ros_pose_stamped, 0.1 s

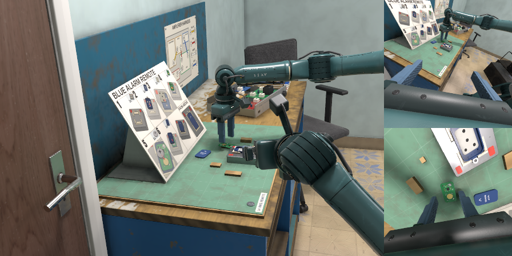R 563 -443 51, 0 -1 -100, 48 87 -1, 47. L 446 111 249, 12 -93 -34, -99 -13 2, 110. Base. Camera 516 854 578, 12 -93 -35, -99 -10 -6
right_pose: {position: {x: 0.5628, y: -0.4430, z: 0.0509}, orientation: {x: 0.250, y: 0.968, z: -0.004, w: 0.001}}
right_gripper: {position: 0.0474}
left_pose: {position: {x: 0.4464, y: 0.1113, z: 0.2491}, orientation: {x: 0.619, y: -0.537, z: 0.427, w: 0.382}}
left_gripper: {position: 0.1100}
base: {forward: 0.0000, left: 0.0000, turn_left: 0.000}

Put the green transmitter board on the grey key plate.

right_pose: {position: {x: 0.5626, y: -0.4420, z: 0.0439}, orientation: {x: 0.246, y: 0.969, z: -0.004, w: 0.001}}
right_gripper: {position: 0.0404}
left_pose: {position: {x: 0.4464, y: 0.1112, z: 0.2491}, orientation: {x: 0.619, y: -0.537, z: 0.427, w: 0.382}}
base: {forward: -0.0001, left: 0.0001, turn_left: 0.000}
